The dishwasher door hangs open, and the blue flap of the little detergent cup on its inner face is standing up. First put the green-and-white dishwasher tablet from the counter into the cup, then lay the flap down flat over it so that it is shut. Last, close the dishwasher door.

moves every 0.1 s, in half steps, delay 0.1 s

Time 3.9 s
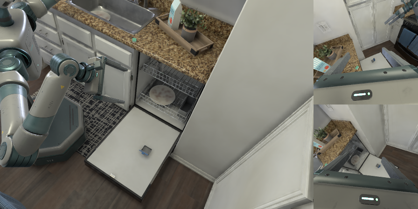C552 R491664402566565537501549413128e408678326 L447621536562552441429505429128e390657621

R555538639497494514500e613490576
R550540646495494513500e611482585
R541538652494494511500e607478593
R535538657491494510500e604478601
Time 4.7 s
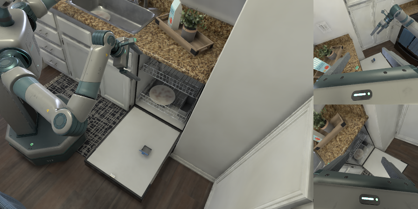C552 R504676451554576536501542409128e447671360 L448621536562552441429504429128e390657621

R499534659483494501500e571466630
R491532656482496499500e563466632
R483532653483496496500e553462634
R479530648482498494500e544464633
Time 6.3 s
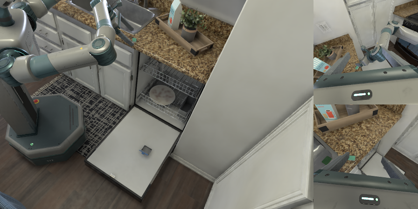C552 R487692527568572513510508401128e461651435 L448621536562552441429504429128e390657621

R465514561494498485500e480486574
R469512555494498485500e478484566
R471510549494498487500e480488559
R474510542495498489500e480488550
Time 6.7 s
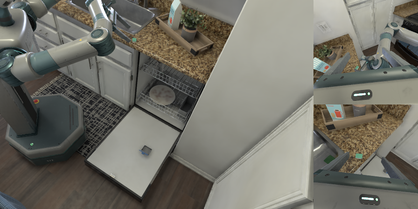C552 R482694537574567511511503401128e458648448 L448621536562552441429504429128e390656621

R476508536496498491500
R482508529498498490500
R484506524
R489504515
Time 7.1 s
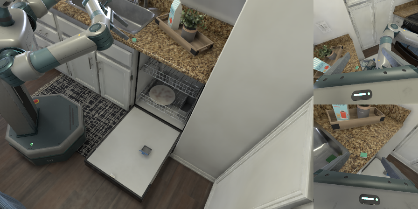C552 R479695543577562510512501401128e455647457 L448621536562552441429504429128e390656620

R491504510498500496500
R496502506
hold
R499502503500500500500
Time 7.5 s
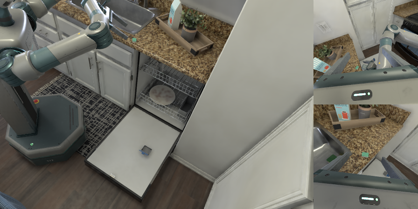C552 R478695544578561510513500401128e454647458 L448621536562552441429504429128e390656620

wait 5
R499504503
hold
hold
hold
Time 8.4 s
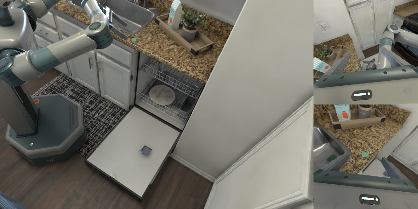C552 R478695544578562510513500401128e454647458 L448621536562552441429504429128e390656620

R503504503500500500463
R510510502500500500460
R521518504500500500460
R531526506500498500466
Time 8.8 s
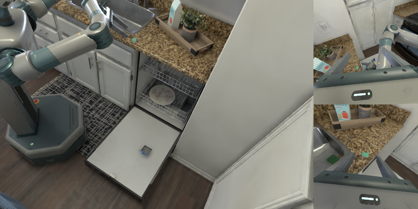C552 R479696544578562510513500401073e454648458 L448621536562552441429504429128e390656620

R540534507
R544538507
R543538508
R538538508
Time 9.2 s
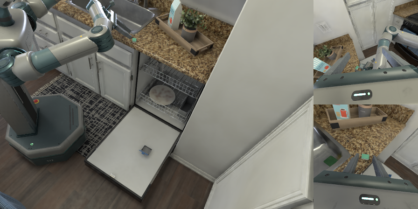C552 R485701545578562511513500401054e456651457 L448621536562552441429504429128e390656620

R531534506
R526532504
R521526504
R517524504
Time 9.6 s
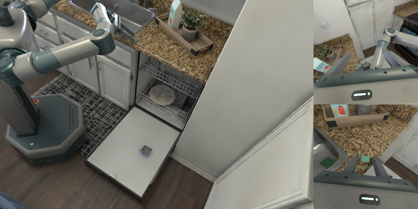C552 R490706546578562511513500401054e457655457 L448621536562552441429504429128e390656620

R511518504
R508514503
hold
hold
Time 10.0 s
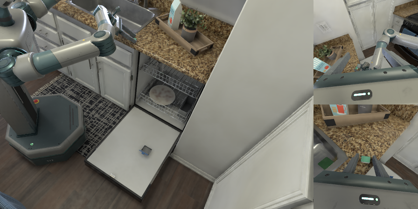C552 R492708546578562511513500401054e458657457 L448621536562552441429504429128e390656620

hold
R499502503498500501479
hold
hold
hold
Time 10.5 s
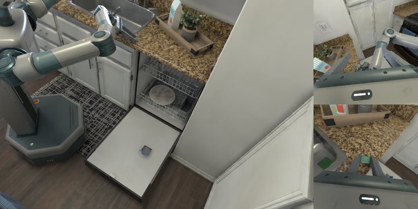C552 R492709546578562510513500401035e458657457 L448621536562552441429504429128e390656620

hold
R498502501499500498497
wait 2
R498502501500500500500
hold
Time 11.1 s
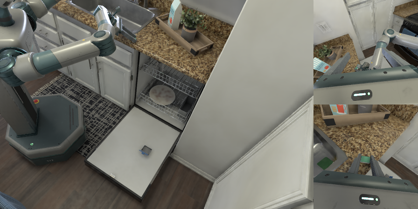C552 R492709546578562510513500401036e458657457 L448621536562552441429504429128e390656620

hold
R498494501 L497498497503500501500
R498482501 L495492493506500504500
R496464500 L492482482515498509500
R492452497 L489472474523498514500
R493452488502500499500 L484462463531496517500
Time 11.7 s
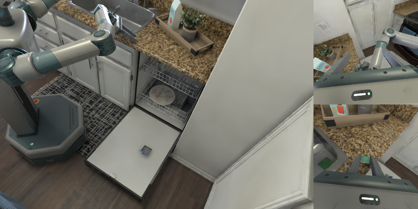C552 R492705546578562510514500401036e457654457 L447619534561556444429505429128e392650617

R495462474503498497500e502470464 L481454456537496521500e509366415
R504492453504494494500 L479450452540496522500e489350409
R510524433508492492500 L478448453543496523500e468344405
R516558415507490491500 L479450457539496520500e461356404
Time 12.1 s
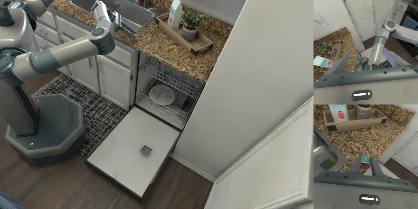C552 R492700541579560513515501401036e459652449 L445612527554572457429511430128e392628603

R520578404509490490500 L482456464534496518500e461378408
R522590399509490490500 L487466475525496513500e468408425
R521596397510490489500 L489476485517496510500e474436446
R522598395509490490500 L493488494511498504500e484464468
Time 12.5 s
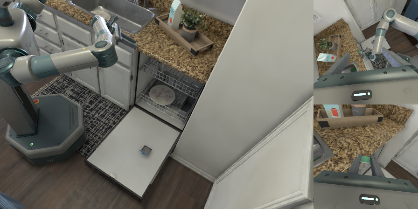C552 R494709528581555520520505402036e463657436 L442606521547583471429516431128e387613592

R522598395509488490500
R522596395509488490500
R520596394510488489500
R520596394510488487500
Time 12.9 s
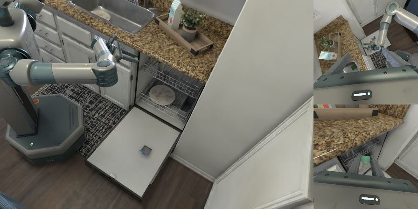C552 R499726509583548528527509404036e466672410 L442604520546586476429518431128e385609589

R520596394510490487500
R521596393510490487500 L499502503
R521596393510488487500e459574363
R521596393510488487500e450574367
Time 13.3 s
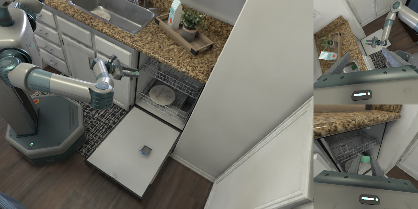C552 R502739494584541535533512406036e464682394 L442604520546585476430518431128e385609589

R520594394510488489500
R520594394510488489500
R521594393510488487500
R521594393510488487500
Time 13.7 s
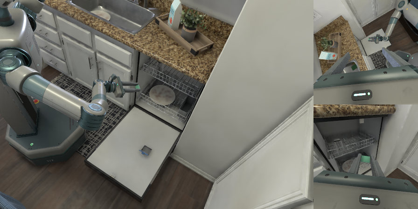C552 R505754477584533542540515409036e456694374 L442604520546585476430518431128e385609589

R521594393510488487500e430554408
R520594394508488488500
R520594394508488488500
R519592398505486491500
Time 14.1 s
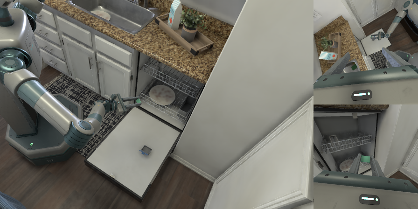C552 R509768460583525549546517413036e445703359 L441604520546585476430518431128e385609589

R518586405502486495500
R519574418494484501500e465508465
R518562431485482506500e477490473
R520546446475480513500
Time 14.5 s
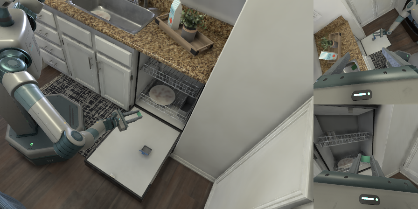C552 R513783443579521557555517418036e436708350 L441604520546585476430518431128e385609589

R520538456467480519500
R519530463463478520500e488460477
R518528466460478524500
R517526464460478524500
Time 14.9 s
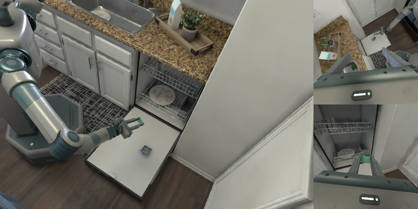C552 R515789437571536560562509422036e435704347 L441604520546585476430518431128e385609589

R516524467460476524500
R516524467460476524500
R516524467460476524500
R517524464460478524500
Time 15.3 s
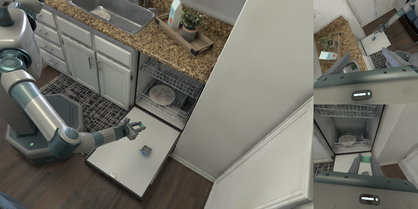C552 R518792431558556559571501429036e437696347 L441604520546585476430518431128e385609589

R517524462460478524500
R515520465461480521500e537464541
R513518468467482519500e526482530
R510514474474486516500e518494523
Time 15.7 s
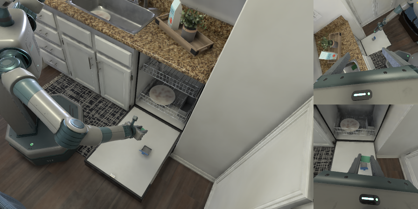C552 R521796426543574551579497439036e443688354 L441604520546585476430518431128e385609589

R507512482481490511500e510504513
R504506489e505502507
Re501502502
hold
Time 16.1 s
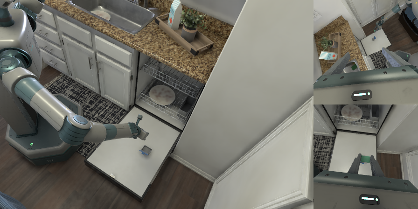C552 R522798422534583544583495445036e445687357 L442604520546585476430518431128e385609589

hold
hold
hold
hold
hold
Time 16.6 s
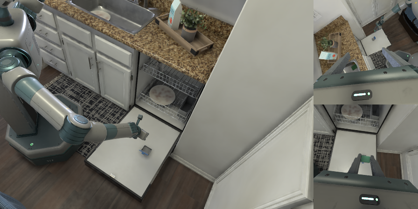C552 R522798422534583544583495445036e445687357 L441604520546585476430518431128e385609589

L500504504
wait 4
R501502502 L502504504
R501510502e499514498 L502510504e501508493
R501520502e499522498 L502520504e501518493
R499532503e498534496 L499532503e501530491
R499542503e497544497 L499544503e501540493
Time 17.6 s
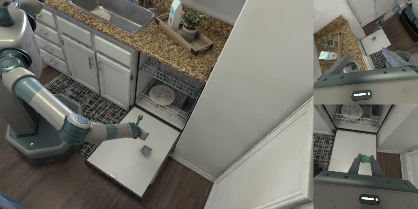C552 R522800422534583544583495445036e446689357 L442606520546585476430518431128e385612589

R498552501e498556496 L499554503e502548495
R498562501e499564498 L501564502e504556498
R500568500e500568500 L502568504e503560501
R501568502e500568500 L501568502e504560500
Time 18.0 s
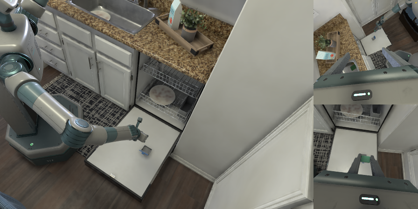C552 R522808422534583544583495445036e446698357 L442614520546585476430518431128e385620590

R501562502e500564500 L499564503e502556499
R501554502e499558498 L499558503e502552495
R501554502e499558498 L499558503e502552495
R499554503e498556496 L499556503e501552493
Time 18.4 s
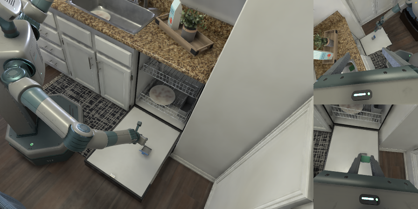C552 R522817422534583544583495445036e446705357 L442623520546585476430518431128e385627590

R498556501e499560498 L501558502e501554493
R498560501e499562498 L501560502e502556495
R500558500e499560498 L499558503e502554495
R500556500e499560498 L499558503e502554495
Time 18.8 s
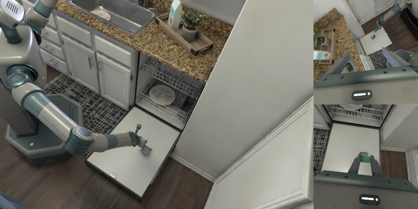C552 R522827422534583544583495445036e446716357 L442633520546585476430518431128e385638590

R501558502e499560498 L499558503e502554495
R499556503e499560498 L499558503e502554495
R499556503e499558498 L501558502e501552493
R499556503e499560498 L501558502e502554495
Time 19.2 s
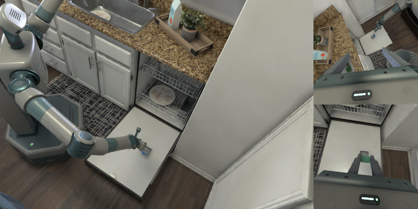C552 R522835422534583544583495445036e446725357 L442642520546585476430518431128e386647590

R500556500e499558498 L501558502e501552493
R500558500e499560498 L499558503e502554495
R500558500e499560498 L499558503e502554495
R498556501e499560498 L499558503e502554495
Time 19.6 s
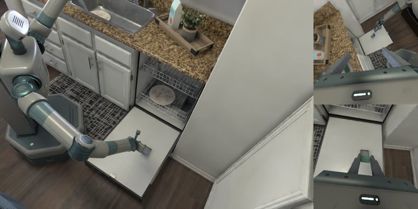C552 R522843422534583544583495445036e446732357 L442649520546585476430518431128e385654590

R499556503e499558498 L501558502e502554495
R498556501e499558498 L501558502e502554495
R500556500e499558498 L501558502e502552495
R500554500e499558498 L499554503e499552494
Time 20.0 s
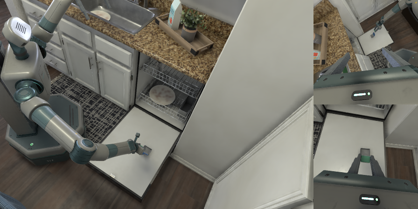C552 R522852422534583544583495445036e446741357 L442658520546585476430518431128e386663590

R500556500e499560498 L499556503e499554494
R501554502e498558496 L499556503e501554493
R499550503e498554496 L501552502e501552491
R501540502e498546496 L502542504e500544489
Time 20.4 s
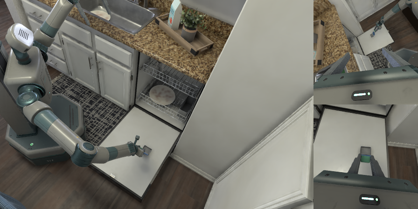C552 R522861422534583544583495445036e446749357 L442667520546585476430518431128e385671590

R498530501e498534496 L500530504e500530489
L499520503
R498510501
hold
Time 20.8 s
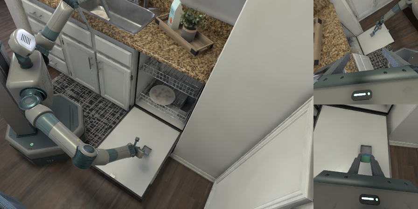C552 R522866422534583544583495445036e445755357 L442672520546585476430518431128e385677589

hold
hold
hold
R505506507
R511510515501498502500e502526506
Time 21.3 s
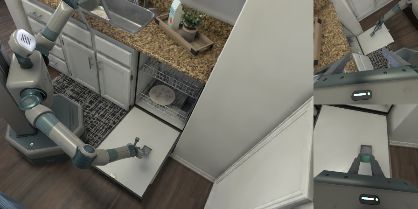C552 R522866422534583544583495445036e445755357 L442672520546585476430518431128e385677589

R523518529502496504500e509550516
R533526542503494503500e514562527
R543538555505492502500e524574546
R548546562505492502500
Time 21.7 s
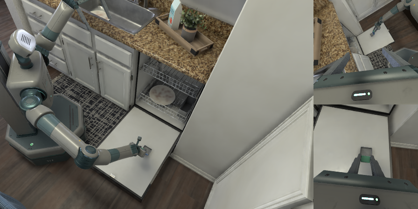C552 R526869426532583545585497447036e447761359 L442672520546585476430518431128e385678589

R546558561505492502500
R541566554505494502500
R529572542
R520574531 L499502503
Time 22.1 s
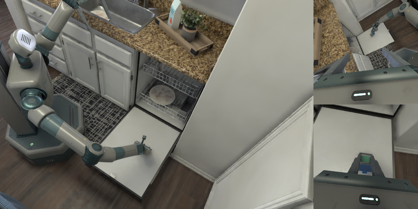C552 R533877436528582549587500451036e451773369 L442672520546585476430518431128e385677589

R511572519
R507566510
R502556506
R501546502
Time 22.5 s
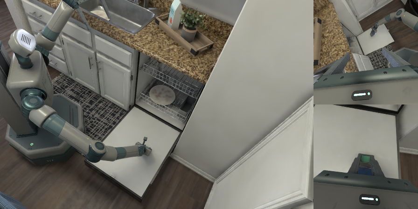C552 R535888439528582550587500451036e452784377 L442672520546585476430518431128e385677589

R500534500
R500526500
R500518500
R500512500
